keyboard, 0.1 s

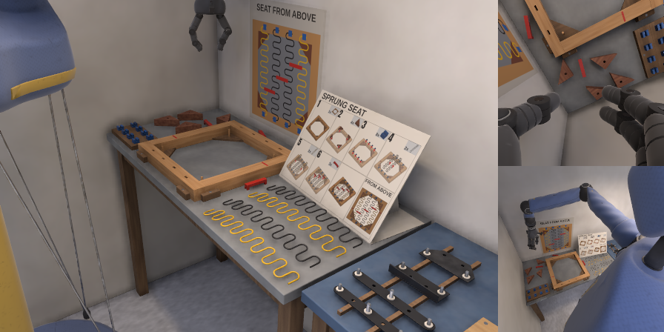R -144 368 1735, -4 100 3, -99 -4 -10, 53, tips 0 -39 177, 15 37 178, -15 37 178. Base. Camera 696, 0 45 89, 100 0 0

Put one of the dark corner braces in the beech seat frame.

> d12 f12 w10 k1 e2
